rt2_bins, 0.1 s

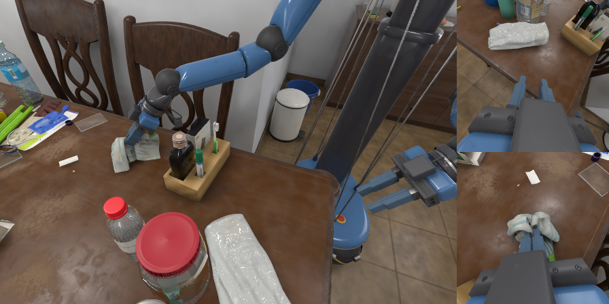R 628 -549 59, 52 -37 -77, -58 -82 0, 6. L 507 79 167, 49 -54 -69, -74 -68 1, 30. Base. Camera 888 -15 558, -58 -38 -72, -58 81 3

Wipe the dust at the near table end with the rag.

0 128 129 122 128 128 128 240 128 128 128 128 128 128 175 128 128 128
